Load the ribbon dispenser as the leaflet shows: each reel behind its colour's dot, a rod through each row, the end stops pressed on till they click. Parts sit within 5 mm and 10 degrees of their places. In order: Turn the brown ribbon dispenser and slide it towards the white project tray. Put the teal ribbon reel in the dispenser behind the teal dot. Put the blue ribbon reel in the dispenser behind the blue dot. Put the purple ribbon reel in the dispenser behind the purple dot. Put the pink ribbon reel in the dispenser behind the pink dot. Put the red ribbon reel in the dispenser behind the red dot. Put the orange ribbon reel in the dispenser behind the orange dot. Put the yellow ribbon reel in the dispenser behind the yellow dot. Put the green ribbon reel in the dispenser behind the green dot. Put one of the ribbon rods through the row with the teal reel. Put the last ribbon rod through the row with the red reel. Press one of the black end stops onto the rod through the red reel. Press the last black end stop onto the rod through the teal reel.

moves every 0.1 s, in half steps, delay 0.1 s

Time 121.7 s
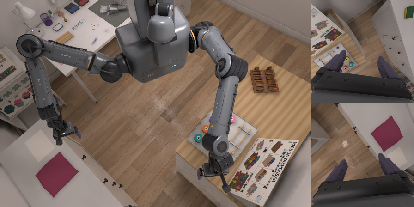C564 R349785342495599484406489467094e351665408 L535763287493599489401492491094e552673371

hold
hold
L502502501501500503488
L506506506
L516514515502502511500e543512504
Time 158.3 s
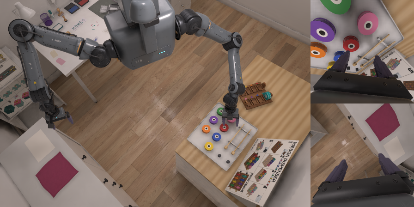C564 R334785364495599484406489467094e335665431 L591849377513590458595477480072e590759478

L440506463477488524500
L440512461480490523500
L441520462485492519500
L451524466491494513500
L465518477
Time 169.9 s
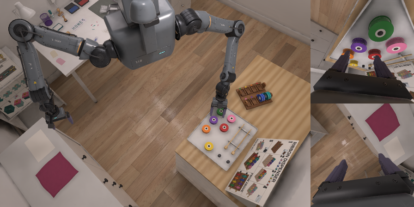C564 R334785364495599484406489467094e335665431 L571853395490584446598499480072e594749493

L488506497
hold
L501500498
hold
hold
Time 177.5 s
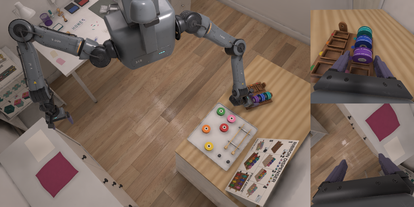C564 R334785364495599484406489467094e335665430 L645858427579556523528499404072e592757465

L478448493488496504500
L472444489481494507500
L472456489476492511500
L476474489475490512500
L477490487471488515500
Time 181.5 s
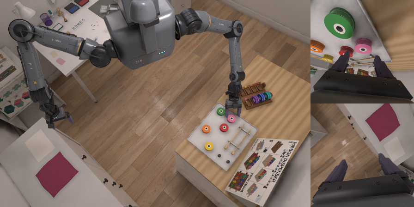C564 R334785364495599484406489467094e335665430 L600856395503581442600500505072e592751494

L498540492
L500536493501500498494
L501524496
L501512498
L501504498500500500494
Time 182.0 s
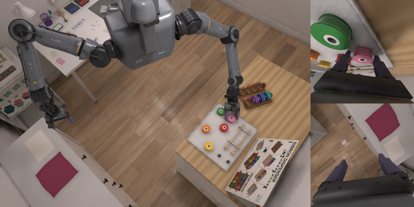C564 R334785364495599484406489467094e335665430 L599865393503581442600500505066e588758490

hold
L499500502500500500494
hold
L500500500500500500494
hold
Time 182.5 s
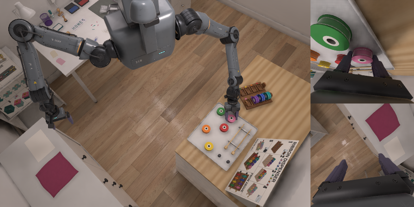C564 R334785364495599484406489467094e335665430 L599865393503581442600500505057e588759490

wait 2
L500494500
L500484500502500497500
L497460498505504489500
L494438494506508483500
L498432499511510479500e532452506
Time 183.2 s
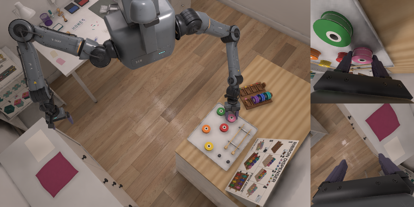C564 R334785364495599484406489467094e335665430 L599861393506582443600496504057e589756491

L503440507514512475500
L510460514515514474500
L515482522518516473500
L519492522519516472500
L521494523520516473500
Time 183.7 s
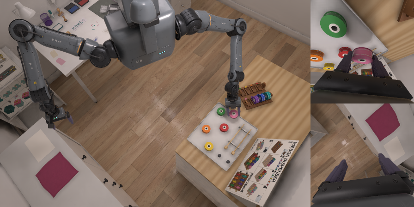C564 R334785364495599484406489467094e335665431 L601848395519586453596473489057e596746493

L519496522522516474500
L521496519522516474500
L520496518522516474500
L521496516522516474500
L522496514524518475500
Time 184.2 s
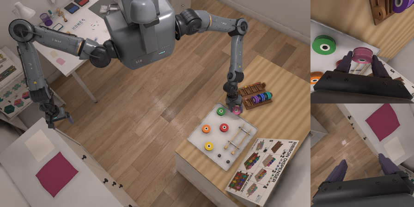C564 R334785364495599484406489467094e335665431 L606846401536587467583454467057e597745491

L522496514524516475500
L521494511524516478500
L521494511526516479500
L524492511527514477500
L521494511527514477500
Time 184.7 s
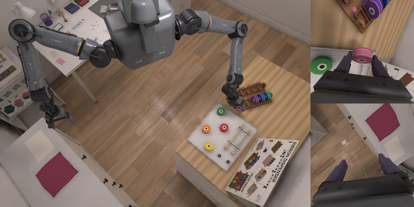C564 R334785364495599484406489467094e335665431 L612845405551584479564448443057e597746487

L521494511528514480500
L522494514529514481500
L522494514531512482500
L521492516533510483500
L520492518533510486500
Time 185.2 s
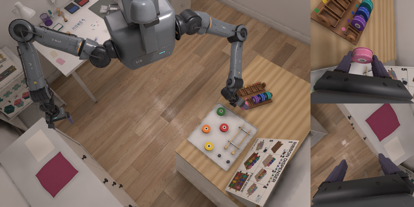C564 R334785364495599484406489467094e335665431 L618843409565576494545456422057e596750482

L520492518533510486500
L521494519535508487500
L520494520535508490500
L525498528534508491500
L533504534533506490500
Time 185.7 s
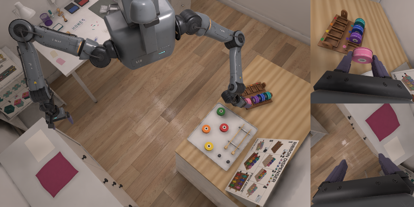C564 R334785364495599484406489467094e335665431 L624841414574567511533480408057e592756477

L543512537527504491500
L544518538520504494500
L534512529511502498500
L517506514506500499500
hold
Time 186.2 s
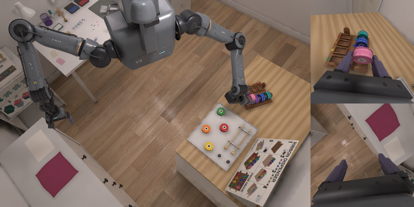C564 R334785364495599484406489467094e335665431 L634844423578558522528499404057e593755474

hold
hold
L499508502
L499520502499502502500
L500542500
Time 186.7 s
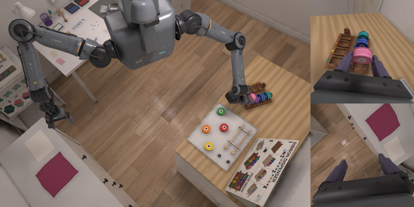C564 R334785364495599484406489467094e335665431 L635845424578558523528500404057e593755473

L502560501
L498558499
L498544499500500500515
L500526500
L500512500
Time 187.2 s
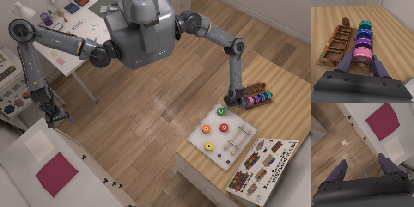C564 R334785364495599484406489467094e335665431 L635858424578558523528500404057e591758466

hold
L500502500
hold
hold
hold
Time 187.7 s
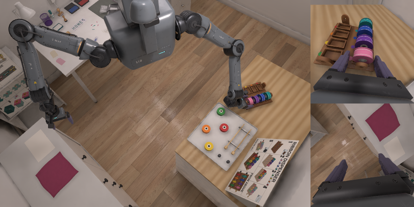C564 R334785364495599484406489467094e335665431 L635860424578558522527500404072e591759466

hold
L497496501499500502500
L496490499
L489472498494500501500
L481454492491498503500
L476444489487496506500
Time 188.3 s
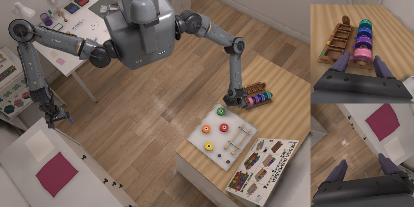C564 R334785364495599484406489467094e335665431 L633855423577560521528497404072e592757468

L471444486482494510500
L470460483477492514500
L473480480473490516500
L472496477472488517500e503490517
L472502477472488520500e504490512
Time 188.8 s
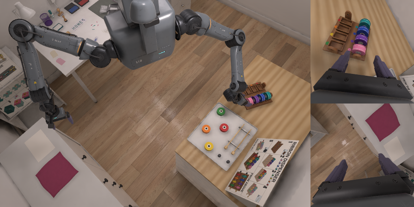C564 R334785364495599484406489467094e335665431 L625845419568572512536481409072e593754479

L473504475471486522500
L473506475473486523500
L473506475473486523500
L473504475473484523500
L473504475474484521500
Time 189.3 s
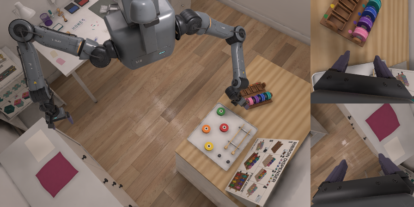C564 R334785364495599484406489467094e335665431 L617846412551586499553467422072e594752483

L473504473474484521500
L473506473475484524500
L474504474475484524500
L474504474475484524500
L473504473475484524500
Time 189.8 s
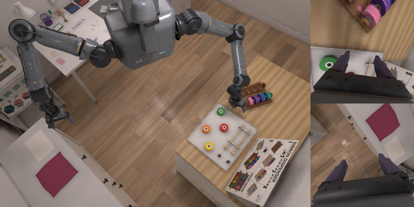C564 R334785364495599484406489467094e335665431 L610847404533593483572464440072e594752487

L473504473476484522500
L473502473477484524500
L473502473476484525500
L473502473476484525500
L473502473476484525500
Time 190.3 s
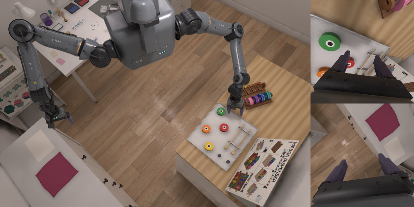C564 R334785364495599484406489467094e335665431 L602848396515593465587471461072e592753490

L474502471478484526500
L471502471480484527500
L469502470480484527500
L464510464482486524500
L458518458486490522500
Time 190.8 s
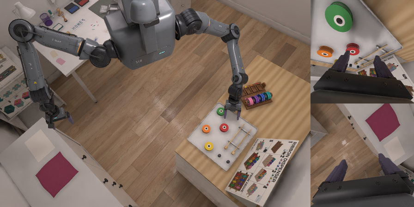C564 R334785364495599484406489467094e335665431 L594849388499586448597489480072e589757492

L456520457489492517500
L464520467494494513500
L475514479
L489504488499500502500
L497502498
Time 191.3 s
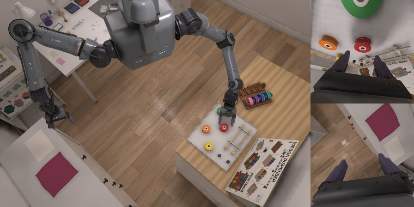C564 R334785364495599484406489467094e335665431 L585854379492581442599500486072e582766488

hold
hold
hold
L501506498
L499514497
L499526494
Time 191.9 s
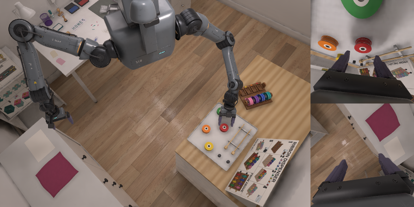C564 R334785364495599484406489467094e335665431 L585855379492581442599500485072e582766487

L500538493
L498540492
L499536494500500500494
L501524496
L501512498
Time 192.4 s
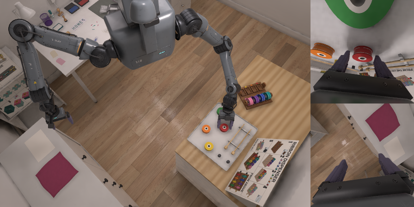C564 R334785364495599484406489467094e335665431 L584864377491581442599500485072e579771483

hold
hold
L500500500500498500494
hold
L500500500500500500494
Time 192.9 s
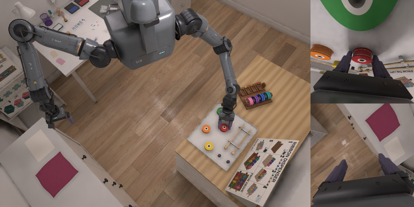C564 R334785364495599484406489467094e335665431 L584865377492581442599500486060e578771482

hold
L500500500500500500494
L500500500
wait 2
L500494500
L499484497502502497500
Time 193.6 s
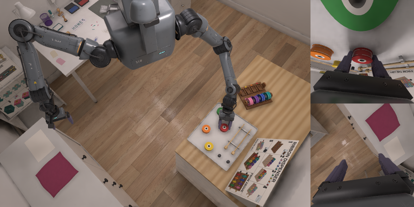C564 R334785364495599484406489467094e335665431 L584865377492581442599500486056e578771482

L498458496504504491500
L498436496505506484500
L508432510510510478500
L518440524514512475500
L536460543518514473500
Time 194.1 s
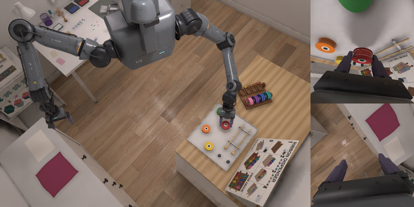C564 R334785364495599484406489467094e335665431 L585851378501585448597487480056e583766485

L550480559520514473500
L556490568520516473500
L559492567522516474500
L560494565524516475500
L559494563524516475500
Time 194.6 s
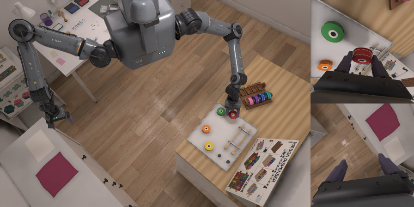C564 R334785364495599484406490467094e335665431 L600846395517592464587469461056e591754491

L558494564524516475500
L558494562524518475500
L560494558524518475500
L558496557524516478500
L558496554524514478500
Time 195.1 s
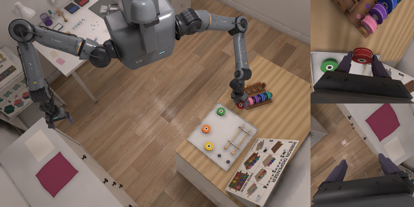C564 R334785364495599484406489467094e335665431 L616844412535592480570461440056e596744493

L559494553525516476500
L557494552527516477500
L555494551527514477500
L554494549527514477500
L554494549529514478500
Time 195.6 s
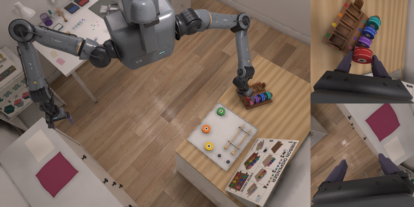C564 R334785364495599484406489467094e335665431 L632843427552585496551465421056e599739494

L554492549529512478500
L552492548529512478500
L550492547530512479500
L550492547529510481500
L551496550529510481500
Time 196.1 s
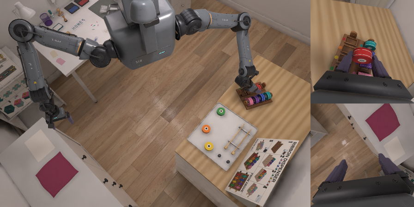C564 R334785364495599484406489467094e335665431 L647841440569572512535481408056e599737494

L553502554528508483500
L552512553525506488500
L548518548520504491500
L531514532510502495500
L515506517504502498500
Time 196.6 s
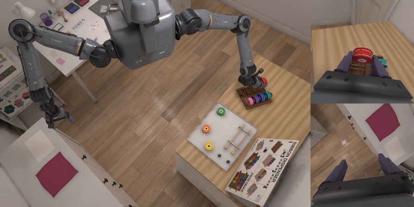C564 R334785364495599484406489467094e335665431 L660843454578559523528499404056e599739492

L506502506
hold
hold
hold
L500506500
L500518500
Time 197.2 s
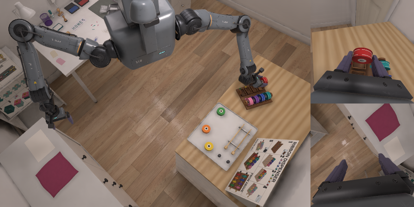C564 R334785364495599484406489467094e335665431 L662844455578558522528500404056e599739492

L500542500502500501500
L500560500
L497558501500500500500
L500544500500500500516
L500526500500500500500
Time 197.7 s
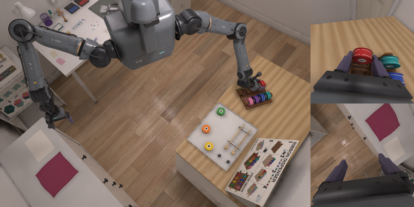C564 R334785364495599484406489467094e335665431 L662857456578558523528501404056e596748488

L500512500
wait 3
L500500500
hold
hold
L498496499
L494490498497500501500
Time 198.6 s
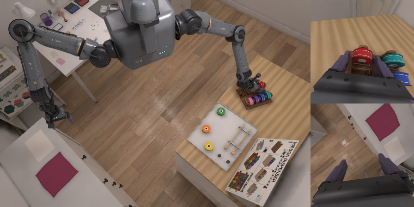C564 R334785364495599484406489467094e335665431 L662859456578558523528501404072e594751486

L488470497496500502500
L481452492492498505500
L468444484487496508500
L453444477482496512500
L440462463479494517500
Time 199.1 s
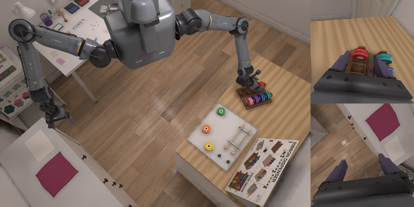C564 R334785364495599484406489467094e335665431 L655848453575564519530494405072e598742492

L432484453476490522500
L426500449475488524500e504492498
L424506448474488526500e502498497
L422508444475488527500
L419510445475488527500
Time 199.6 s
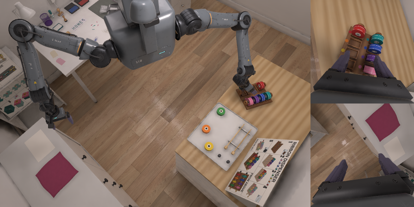C564 R334785364495599484406489467094e335665431 L636845440558581508541479411072e599736494

L422508444475486527500
L422508444475486527500
L423506442475488527500
L423506442477488528500
L422506440477486528500
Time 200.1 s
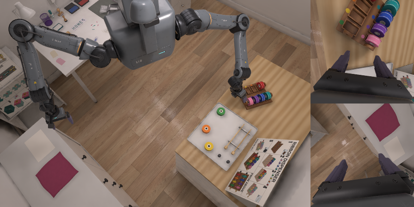C564 R334785364495599484406489467094e335665431 L614847424535593493558472423072e598740494

L421506441477486528500
L423504442477488528500
L424502441477486528500
L424502441477486528500
L425504444480488527500
